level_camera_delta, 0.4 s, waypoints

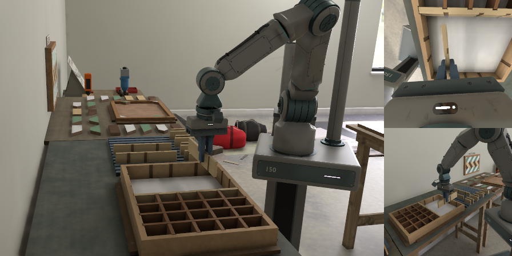R 56 399 1152, -1 100 3, -94 0 -35, 8. Base. Camera 502, 1 26 96, 100 -5 0

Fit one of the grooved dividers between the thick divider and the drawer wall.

R511518478500511500492 B500500500
